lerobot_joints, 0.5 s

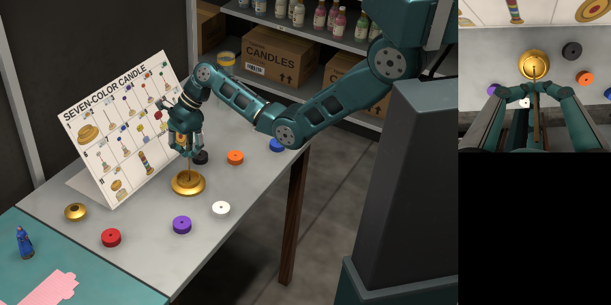R joints -40 31 76 33 -86 123, 426 364 132, 1 -2 -100, 19 -98 3, 1, tips 0 -8 152, 8 4 152, -8 4 152. Torso joints 812. Base. Camera -740 526 1114, 74 -18 -64, -22 -98 1
{"j1.pos": -40.0, "j2.pos": 31.2, "j3.pos": 75.6, "j4.pos": 33.1, "j5.pos": -86.3, "j6.pos": 122.8, "grip.pos": 0, "thumb_x.pos": 0.0, "thumb_y.pos": -8.3, "thumb_z.pos": 152.2, "index_x.pos": 7.8, "index_y.pos": 4.5, "index_z.pos": 152.5, "middle_x.pos": -7.6, "middle_y.pos": 4.4, "middle_z.pos": 152.2, "t1.pos": 812.2, "forward.pos": 0.0, "left.pos": 0.0, "turn_left.pos": 0.0}

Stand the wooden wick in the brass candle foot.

{"j1.pos": -40.0, "j2.pos": 32.0, "j3.pos": 73.1, "j4.pos": 33.2, "j5.pos": -85.0, "j6.pos": 121.8, "grip.pos": 0, "thumb_x.pos": 0.0, "thumb_y.pos": -2.7, "thumb_z.pos": 149.6, "index_x.pos": 0.8, "index_y.pos": -0.5, "index_z.pos": 148.5, "middle_x.pos": -1.0, "middle_y.pos": 0.6, "middle_z.pos": 148.6, "t1.pos": 812.2, "forward.pos": -0.1, "left.pos": 0.0, "turn_left.pos": 0.0}
